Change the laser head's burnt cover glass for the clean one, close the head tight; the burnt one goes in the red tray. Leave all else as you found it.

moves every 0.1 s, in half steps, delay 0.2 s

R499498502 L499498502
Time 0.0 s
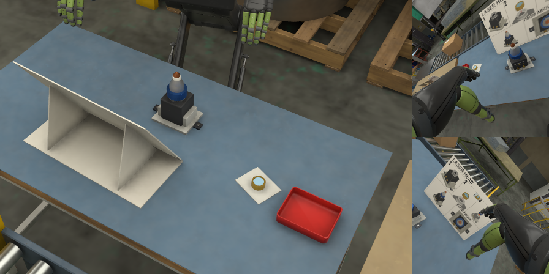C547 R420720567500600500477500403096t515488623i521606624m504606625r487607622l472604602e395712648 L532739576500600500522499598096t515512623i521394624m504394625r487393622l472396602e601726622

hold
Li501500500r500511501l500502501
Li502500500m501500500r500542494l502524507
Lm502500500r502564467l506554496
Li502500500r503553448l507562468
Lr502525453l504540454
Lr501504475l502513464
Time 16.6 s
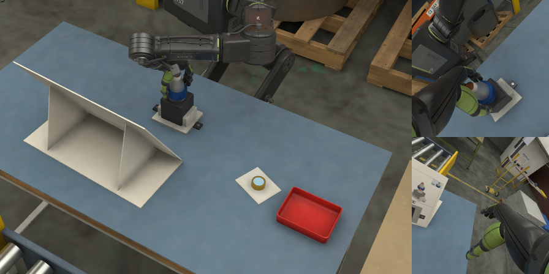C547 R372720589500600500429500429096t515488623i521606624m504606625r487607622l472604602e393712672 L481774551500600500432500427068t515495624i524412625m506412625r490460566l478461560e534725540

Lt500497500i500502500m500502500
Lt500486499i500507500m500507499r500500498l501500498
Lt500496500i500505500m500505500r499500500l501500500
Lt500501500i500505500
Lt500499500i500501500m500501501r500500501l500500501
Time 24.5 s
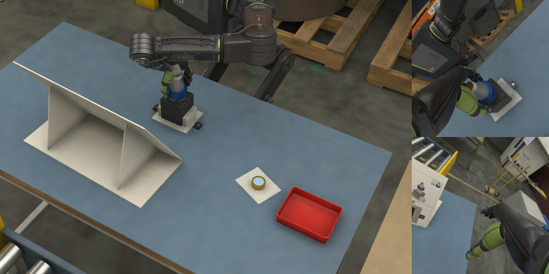C547 R372720589500600500429500429096t515488623i521606624m504606625r487607622l472604602e393712672 L481774551500600500432500426063t515492624i524414625m506414625r490460566l478461560e534725540

hold
hold
Lt500494500i500505500m500505500
hold
Li500505500
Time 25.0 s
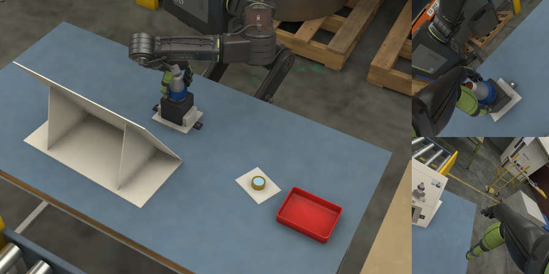C547 R372720589500600500429500429096t515488623i521606624m504606625r487607622l472604602e393712672 L481774551500600500432500426063t515492624i524414625m506414625r490460566l478461560e534725540

Lt500501500i500505500m500504500
Lt500494500i500503500m500502500
Lt501482498i499508499m500507499r500500498l501500498
Lt502469494i499513498m500511497r500500497
Lt502469494i499514498m500511497l501500497
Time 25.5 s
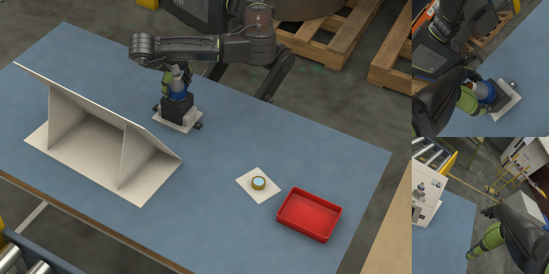C547 R372720589500600500429500429096t515488623i521606624m504606625r487607622l472604602e393712672 L481774551500600500432500426055t515490624i524420625m506420625r490460566l478461560e534725540

L502498501500478500500t502471494i499515498m500511498r500500497l501500497
L502498501500436500500t502475495i499514498m500510498r500500497
L500498500500404500500t502478497i499511499m500508499l501500498e559504500
L500496500500394500500t503481498i499510499m500506499r500500497l500500498
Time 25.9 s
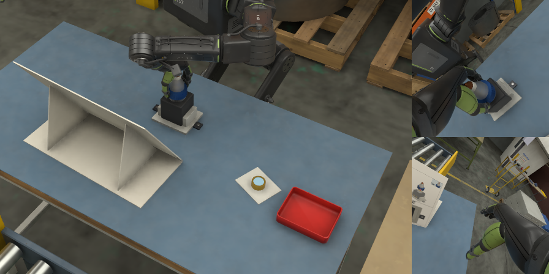C547 R372720589500600500429500429096t515488623i521606624m504606625r487607622l472604602e393712672 L480774550500600500437500422050t514487624i524420625m506423624r490460563l479461557e535726540

L500496500500394500500t503484498i499508499m500505499l500500498
L501498498500392500500t504486498i499507499m500504499r500499497l500500498e593512513
L503498499499392502500t504487499l500499498
L503498499499392502500t504488499r500499498e596516525
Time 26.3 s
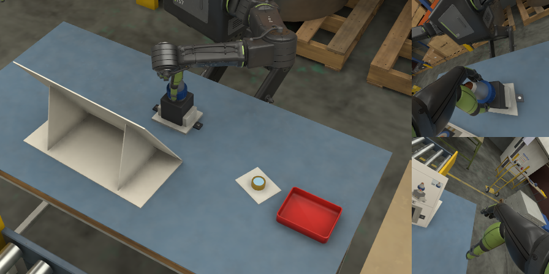C547 R372720589500600500429500429096t515488623i521606624m504606625r487607622l472604602e393712672 L480774550501600499505499400051t513487624i524421625m507422625r490460559l479461554e550728540

L503498499501394503500t503487499r500499499
L504498500501392503500t504485498i499508499m499505499r500499499l500499499
L504498502502396501500t503484498i499509499e566518529
L503498503500404500500m500506499r500499499l500499499
